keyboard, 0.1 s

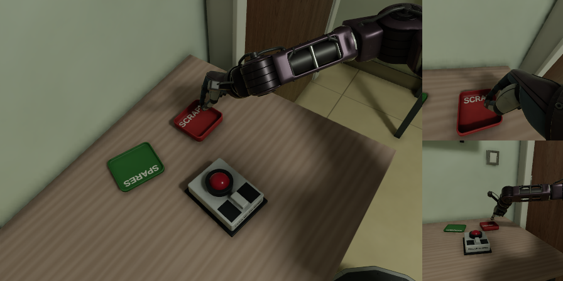R -44 602 529, -45 88 -12, -26 0 96, 2, tips 13 28 104, 13 49 105, 5 38 53, -8 35 47, -18 35 43. Base. Camera 664, -4 82 57, 100 4 0

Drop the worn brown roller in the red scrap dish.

> a3 f2 s1 x2
